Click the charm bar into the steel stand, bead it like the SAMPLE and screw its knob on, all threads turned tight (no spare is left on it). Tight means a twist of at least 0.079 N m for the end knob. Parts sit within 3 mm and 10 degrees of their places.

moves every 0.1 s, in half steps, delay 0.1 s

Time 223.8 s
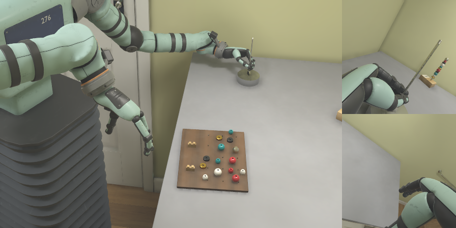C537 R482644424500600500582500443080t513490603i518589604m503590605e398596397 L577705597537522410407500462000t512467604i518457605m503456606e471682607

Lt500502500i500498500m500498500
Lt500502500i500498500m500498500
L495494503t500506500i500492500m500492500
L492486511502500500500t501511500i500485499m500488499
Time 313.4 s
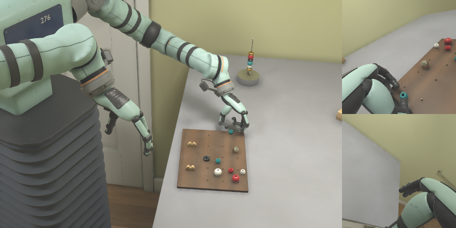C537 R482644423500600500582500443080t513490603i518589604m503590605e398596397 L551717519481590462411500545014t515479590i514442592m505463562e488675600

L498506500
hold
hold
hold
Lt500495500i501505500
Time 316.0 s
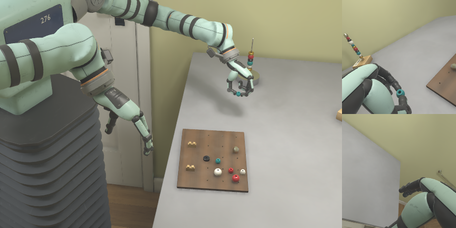C537 R482644424500600500582500443080t513490603i518589604m503590605e398596397 L560697546485591460407501536004t515474590i515451591m505463556e487659618

L525446585500492500500m500500498e493460529
L525446585502492500500e492462525
L525448585502490500500i500505498m500499499
L525448585500490500500
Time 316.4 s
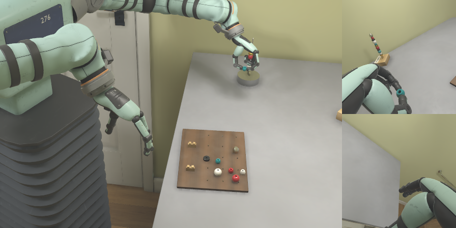C537 R482643424500600500582500443080t513490603i518589604m503590605e398596397 L567685565488591459405501530004t515473590i516451591m505463554e484650625

L525452585500492500500
L525458583502492500500
L525470581502492500500
L522484578500494500500
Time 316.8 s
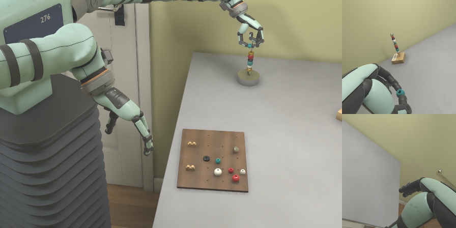C537 R482644424500600500582500443080t513490603i518589604m503590605e398596397 L573676584490590458403500523004t515473590i515451591m505462553e484644627

L518492562500494498500
L511500542
L503500521
hold
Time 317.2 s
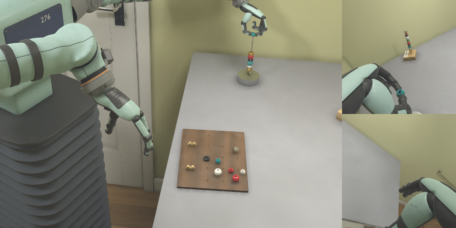C537 R482644424500600500582500443080t513490603i518589604m503590605e398596397 L577676596492590458402501520004t515473590i515451591m505462553e485644626

L498496500i500503499
Lt500497499i500502499m500501501
Lt500498499m500501502
hold
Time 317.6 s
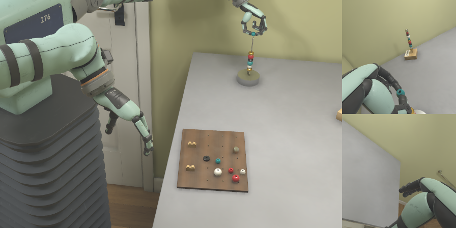C537 R482644423500600500582500443080t513490603i518589604m503590605e398596397 L577676597492590458402501520004t515473590i515450592m505462554e486644626

L498502500m500500502
L498510500
L496512499
L496510499
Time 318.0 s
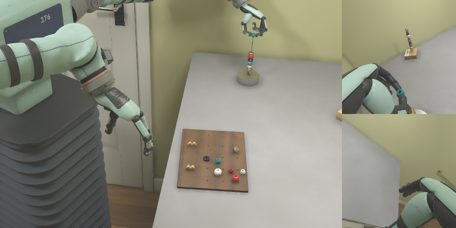C537 R482644424500600500582500443080t513490603i518589604m503590605e398596397 L577678597492590458402501520004t515474590i515450592m505463556e485645626

L496504499
hold
hold
L496510499
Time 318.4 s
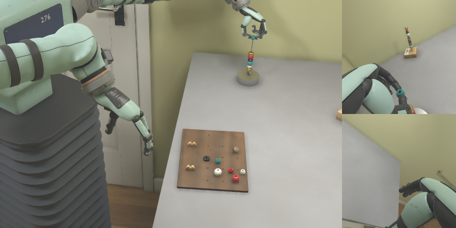C537 R482644424500600500582500443080t513490603i518589604m503590605e398596397 L577679597492590458402501520004t515474590i515450592m505463556e485646626

L496526499
L498540500
L498546500
L496536499
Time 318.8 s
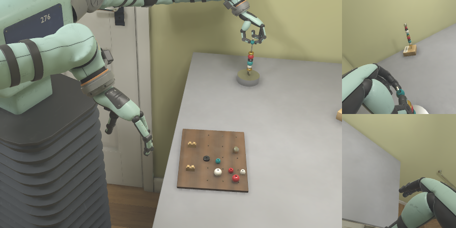C537 R482644424500600500582500443080t513490603i518589604m503590605e398596397 L577685597492590458402501520004t515474590i515450592m505463556e485649624

L496522499
L496508499
L496500499
hold
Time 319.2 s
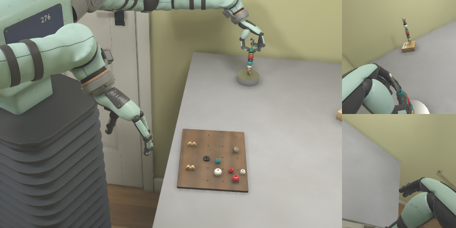C537 R482644424500600500582500443080t513490603i518589604m503590605e398596397 L577692597492590458402501520004t515474590i515450592m505463556e485653623

hold
Li500502499m500500501
L498494500t500499500i500501500
L498492500t500501500i500499500m500500499
L496488499t500502500i500499500m500500499
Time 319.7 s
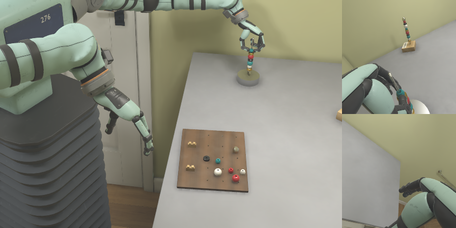C537 R482644424500600500582500443080t513490603i518589604m503590605e398596397 L577691597492590458402501520005t515474590i515450592m505463557e485653623

L497474504t500502500i500498500
L499454508t500503500i500497500
L498426510t499506501i499493500m500500501
L497408506t499507501i499491500m500501504
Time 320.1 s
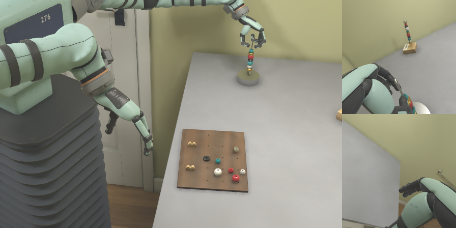C537 R482644424500600500582500443080t513490603i518589604m503590605e398596397 L577684598492591458402501520009t515477590i515447592m505463556e485647625

L487420469t499504500i499493499m500500505
L477444429m500500505
L470474408500504500500
L467496401500508500500
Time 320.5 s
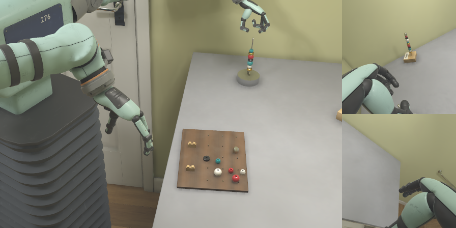C537 R482644424500600500582500443080t513490603i518589604m503590605e398596397 L575670588492591459402501520018t514482591i514439591m505463561e484640628

L467516401498512502500
L469528402498516502500
L469534402498518500500e518534477
L467536403500518500500e519538473
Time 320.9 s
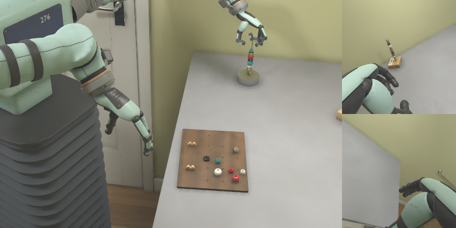C537 R482644424500600500582500443080t513490603i518589604m503590605e398596397 L568675567487591460405500530018t514482591i514439591m505463562e487644625

L469534404500516500500
L469532402498516500500
L467534401498516500500
L467534403500516500500
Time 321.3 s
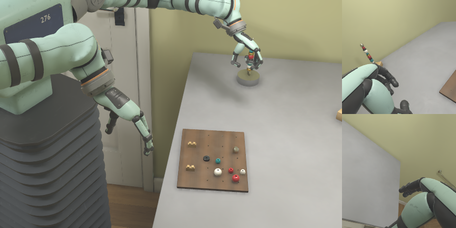C537 R482644424500600500582500443080t513490603i518589604m503590605e398596397 L562682548483591462408500540018t514482591i514439591m505463562e491649620

L469534404500516500500
L469534404498516500500
L469534404498516500500
L469534404500516498500e519548434
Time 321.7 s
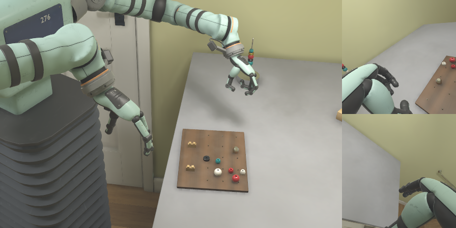C537 R482644423500600500582500443080t513490603i518589604m503590605e398596397 L556690527478591464414499551018t514482591i514439591m505463562e496657610

L469534404500516498500
L469532404498516500500
L469532404498516500500
L469534406500516500500
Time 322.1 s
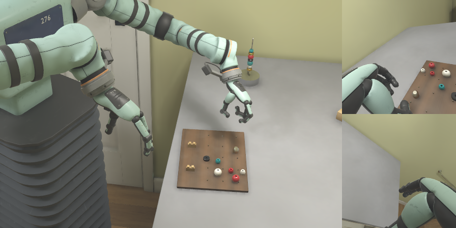C537 R482644423500600500582500443080t513490603i518589604m503590605e398596397 L549699505474591467421500562018t514482591i514439591m505463562e500666595

L468534408500516500500
L470532410500514500500
L475524427500512498500
L482516448498508498500
